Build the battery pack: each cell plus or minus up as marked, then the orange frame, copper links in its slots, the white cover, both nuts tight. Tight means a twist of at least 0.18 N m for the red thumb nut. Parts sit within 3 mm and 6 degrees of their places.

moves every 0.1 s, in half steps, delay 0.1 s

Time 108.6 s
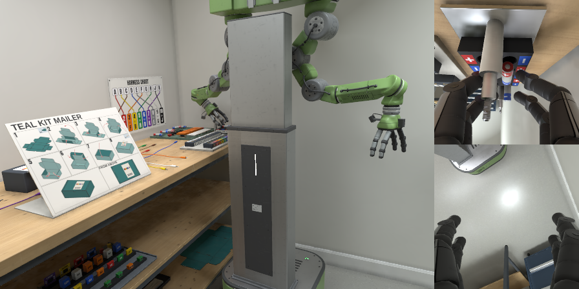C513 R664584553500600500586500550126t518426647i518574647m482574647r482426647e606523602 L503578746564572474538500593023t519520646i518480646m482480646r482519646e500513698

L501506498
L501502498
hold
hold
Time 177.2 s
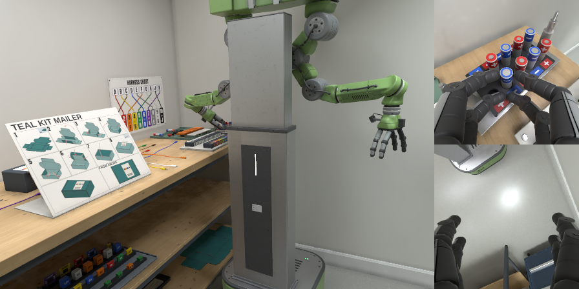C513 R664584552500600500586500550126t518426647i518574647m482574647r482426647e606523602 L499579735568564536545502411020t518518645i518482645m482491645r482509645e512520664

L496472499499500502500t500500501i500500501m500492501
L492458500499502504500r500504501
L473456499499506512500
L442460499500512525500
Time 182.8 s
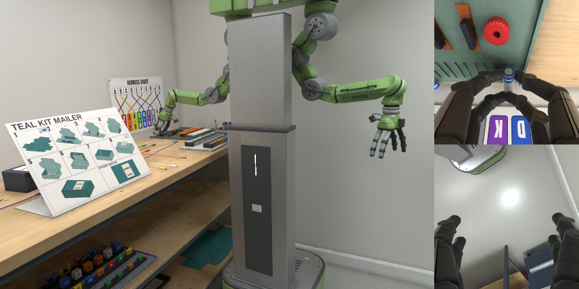C513 R664584553500600500586500550126t518426647i518574647m482574647r482426647e606523602 L402581733453585524455500411012t519516646i518489646m482494645r482504646e494527674

hold
L500494500
hold
hold
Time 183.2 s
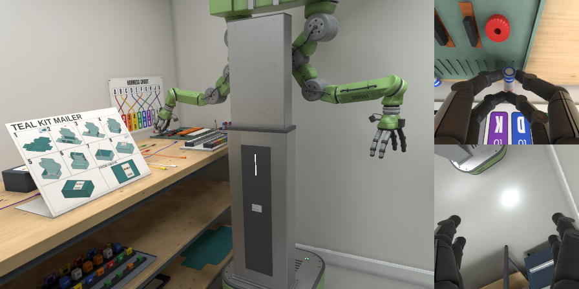C513 R664584553500600500586500550126t518426647i518574647m482574647r482426647e606523602 L402580733453585524455500411012t519517647i518489646m482494646r482504646e494528674

hold
hold
L502496499
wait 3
L501488498
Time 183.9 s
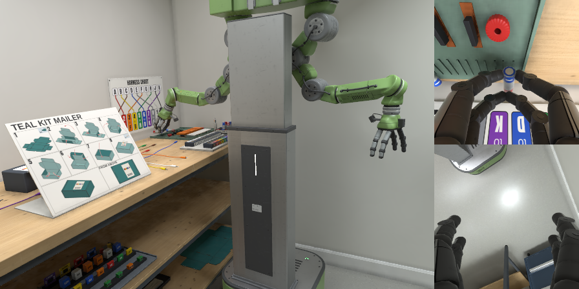C513 R664584553500600500586500550126t518426647i518574647m482574647r482426647e606523602 L402580733453585524455500411012t519517647i518489646m482494646r482504646e494528674

L501474498
L502454499
L504436499
L512424501502498494500t500483492i501524488m500521488r500478487
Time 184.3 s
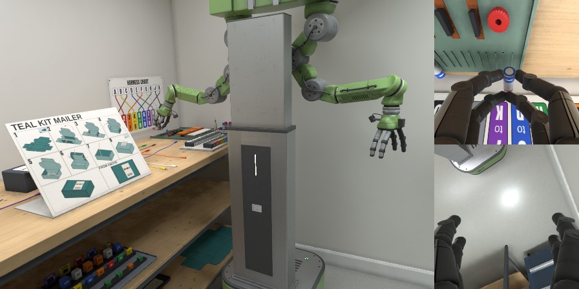C513 R664584553500600500586500550126t518426647i518574647m482574647r482426647e606523602 L402571733453585524455500411012t519517647i518489646m482494646r482504646e494526674

L524420502504494485500i501524488
L542420507507488473500t500480491i501528485m500525485r500474484
L561424510510484461500t500477489i501533481m500529481r500470480
L580436511511480451500t500474487i501536477m500532478r500467477
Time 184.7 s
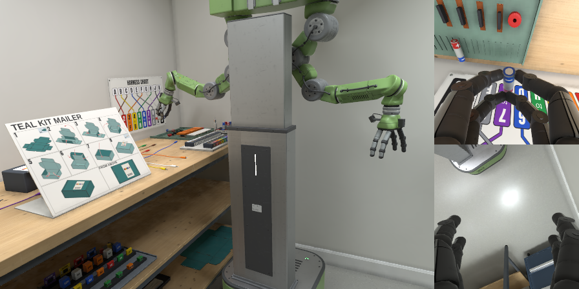C513 R664584553500600500586500550126t518426647i518574647m482574647r482426647e606523602 L409556735463590525461510408012t519517646i518489646m482494646r482504646e492522675

L590448512509480442500t500472484i501540473m500535474r500464472
L593462515506480439500t500469482i501542469m500538470r500461468e482454512
L593474515504482441500i501542470r500461469
L593484515501484442500t500470483i501543469m500538471
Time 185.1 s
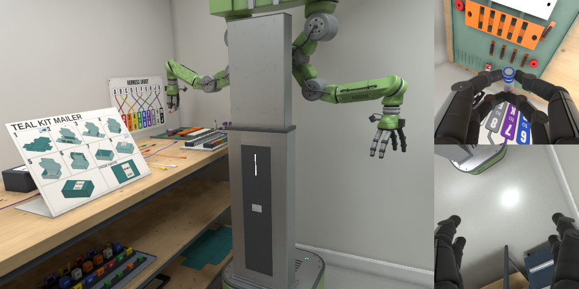C513 R664584552500600500586500550126t518426647i518574647m482574647r482426647e606523602 L431546738502596528486528405011t519516646i518489646m482494645r482504645e490510678

L591490514498486446500i501543469
L588492513495490449500
L588494513495494451500
L586496513492496454500
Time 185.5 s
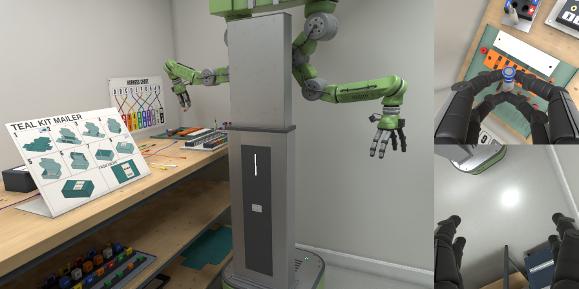C513 R664584553500600500586500550126t518426647i518574647m482574647r482426647e606523602 L449544741530591527503528404011t519516646i518489646m482494645r482504645e490504678

L586498513491496456500
L587502515491498458500
L589508514488502460500
L589518514488504461500e505498518
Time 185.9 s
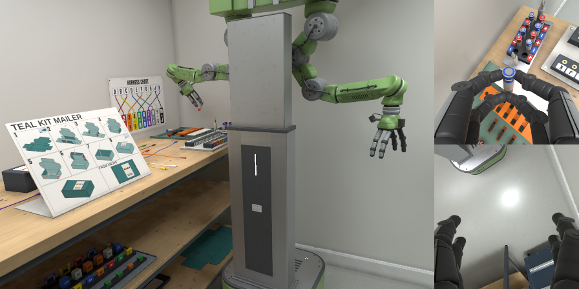C513 R664584553500600500586500550126t518426647i518574647m482574647r482426647e606523602 L470545745559578521512517402011t519516646i518489646m482494645r482504645e491496681

Re500500500 L591528514489504464500e510522517
L589544516488506468500
L585560515489506470500t500472485i501540472m500536474r500464472
L566570510491506479500i501541471m500537473r500463471
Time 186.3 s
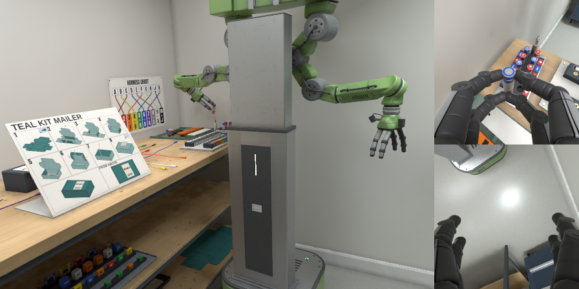C513 R664584553500600500586500550126t518426647i518574647m482574647r482426647e606523602 L488552748576564513511507401011t519516646i518489646m482494645r482504645e493499684

L542574505495504488500t500470483i501543469m500538471r500461469
L518566501i501543469
L505554497501500498500i501543469
L501538498i502543469
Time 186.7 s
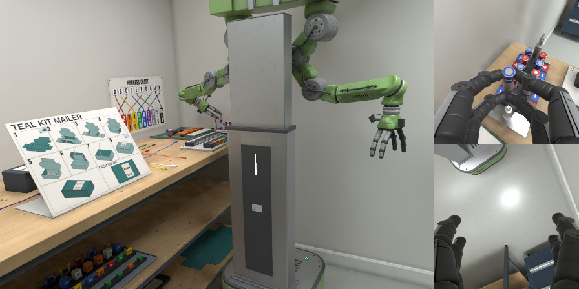C513 R664584553500600500586500550126t518426647i518574647m482574647r482426647e606523602 L496567749581558509509502400011t519516646i518489646m482494645r482504645e494507688

L501522498i502543469
L501510498t500472485i502540472m500536474r500464472
Lt500478490i502533480m500528482r500471481
Lt500480491i502531482m500526484r500473483
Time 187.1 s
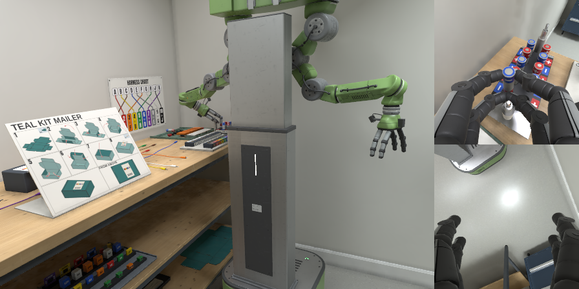C513 R664584553500600500586500550126t518426647i518574647m482574647r482426647e606523602 L496572749581558509509502400011t519516646i518489646m482494645r482504645e493510689

Lt500479490i502533480m500528482r500471481
Li502533480
Li502533480
L499498498i502533480
Li502533480
Li502533480
Li502533480
Li502533480
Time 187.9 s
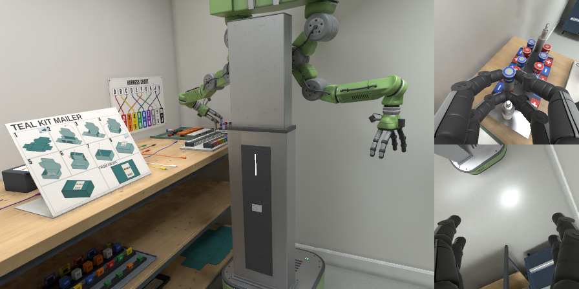C513 R664584553500600500586500550126t518426647i518574647m482574647r482426647e606523602 L495571749581558509509502400011t519517646i518489646m482494645r482504645e493510689

Li502533480
L499500498500496500500i502533480
L499502498501492498500i503533480
L499504496501490496500t499477489i503535478m500530480r500469479
L499508496501488496500t499474487i502538475m500534477r500466475
L499514496501490496500t500471485i502541471m500537473r500463471
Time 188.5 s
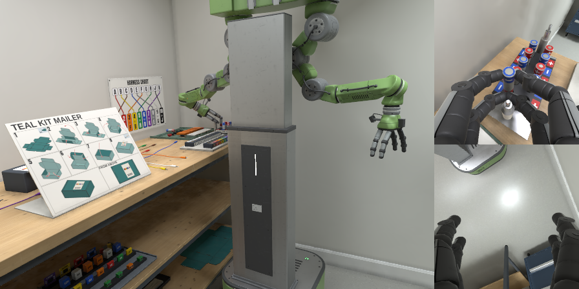C513 R664584553500600500586500550126t518426647i518574647m482574647r482426647e606523602 L495572749581557513514502401011t518517646i518489646m482494645r482504645e493511687

L499516498t500470483i502543468m500537471r500461469
L498518499t501472485i502540472m500535474r500464472
L498520499t500478490i503533480m500528482r500471481
L499518498t500477489i503535479m500529481r500469479
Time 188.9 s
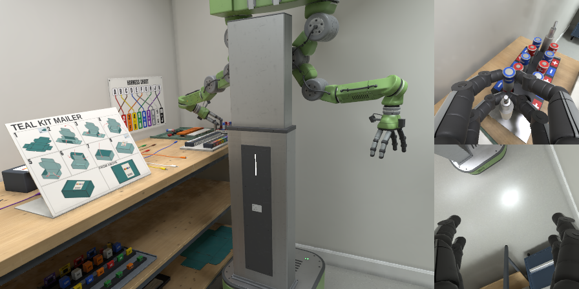C513 R664584553500600500586500550126t518426647i518574647m482574647r482426647e606523602 L495575749582555517518502402011t518516646i518489646m482495645r482504645e493514686

L501512498t500474487i502538475m500533477r500465475
L501506498t500471485i502542471m500536473r500462471
Lt500470483i502543468m500538471r500461469
Lt500475488i502537476m500532479r500467477
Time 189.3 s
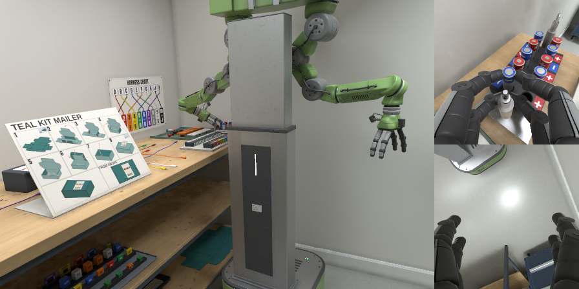C513 R664584553500600500586500550126t518426647i518574647m482574647r482426647e606523602 L495579749582555517518502402011t518516646i518489646m482495645r482504645e493515686

Lt500477489i503535479m500530481r500469479
Lt500474487i502538475m500533477r500466475
Lt500486494i501521489m500518490r500481489
Lt500499500i500501500m500501500r500499500
Lt500501500i500499500m500499500r500501500
Lt500501500i500499500m500498500r500502500
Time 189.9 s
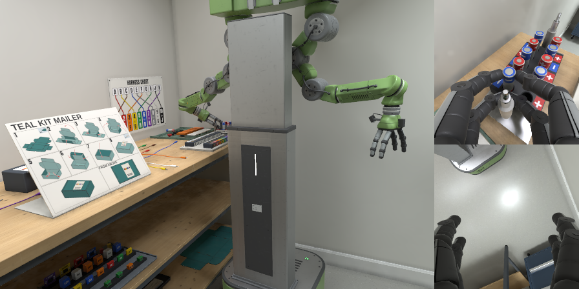C513 R664584553500600500586500550126t518426647i518574647m482574647r482426647e606523602 L495579749582555517519502402015t518518647i518487647m482493646r482506646e493515686

Lt500502499i500499499m500498499r500501499
Lt500502499i500498499m500498499r500502499
Lt500506500i500492500m500490501r500509500
Li500493500m500489501r500514500
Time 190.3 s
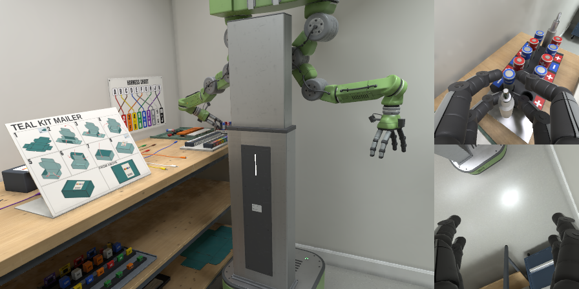C513 R664584553500600500586500550126t518426647i518574647m482574647r482426647e606523602 L495579749582555517519502402021t518521646i518484646m482490645r482509646e493515686

Lt500502501r500512501
Lt500499501m500495501
L501494498t500497500
L501484498t500497500
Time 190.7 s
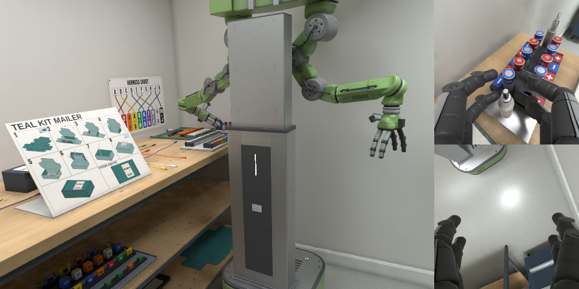C513 R664584553500600500586500550126t518426647i518574647m482574647r482426647e606523602 L495578749582555517518502402028t518523647i518479646m482481646r482520646e493515686

L501468498m500499500e508494492
L501450498
L498434499501502502500t500499500i500501500
L492428500500502506500
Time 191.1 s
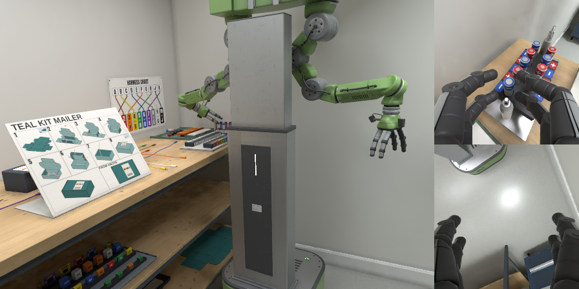C513 R664584553500600500586500550126t518426647i518574647m482574647r482426647e606523602 L495568749581556517518503402025t518521647i518479646m482480647r482520646e495511685

L478432504502504515500t500498499i500502499m500503499r500498499
L456444511505508528500t500494498i500509497m500510497r500491497
L440460517505512536500t500498499i500502499m500503499r500497499
L433476519506514541500t500493498i500510497m500510497r500490497
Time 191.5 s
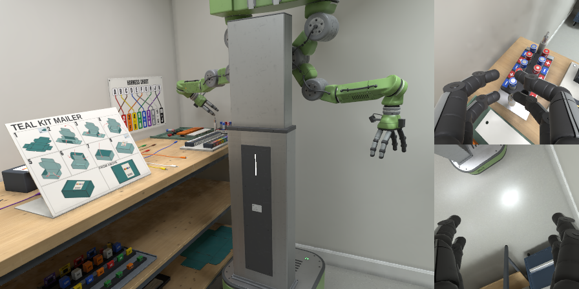C513 R664584553500600500586500550126t518426647i518574647m482574647r482426647e606523602 L486557751570570515512508401016t518516645i518485645m482486645r482515645e494504686

L433488517505514543500t500502502i500496502m500496502r500504502
L431496517506512545500i500496502m500495502r500504502
L431502517506512547500
L431504517506512547500
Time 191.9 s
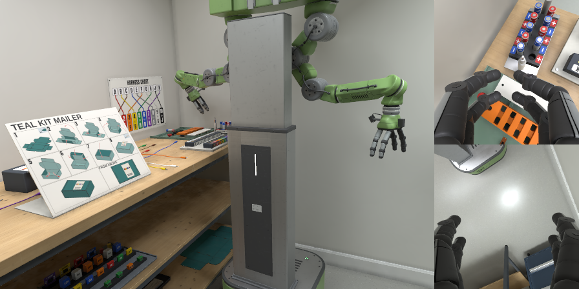C513 R664584553500600500586500550126t518426647i518574647m482574647r482426647e606523602 L469556755545589512498514401020t518518647i518482646m482482646r482518646e492505690

L429508518507514550500
L426512519507514552500
L422514520508514554500
L418518521510514556500
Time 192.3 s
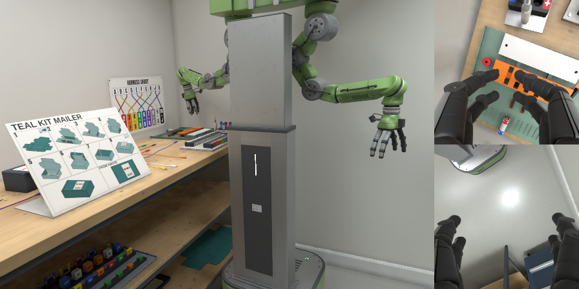C513 R664584553500600500586500550126t518426647i518574647m482574647r482426647e606523602 L454559759516598513484515402021t518518647i518481646m482481647r482518646e493509692

L416522521509516558500
L411526522509516560500
L414530520509516558500
L423536516508514554500
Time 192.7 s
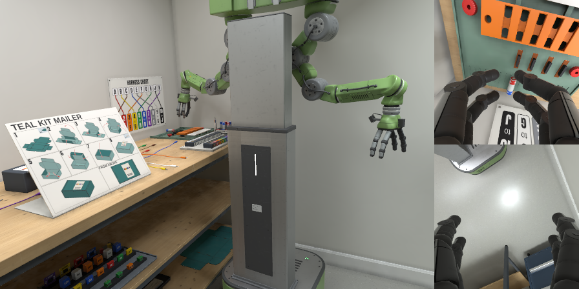C513 R664584553500600500586500550126t518426647i518574647m482574647r482426647e606523602 L434564764477595519467511406021t518518647i518481646m482481647r482518646e495517692

L432540515508514548500
L443542512507512541500
L458536509506508533500
L472526505504506522500
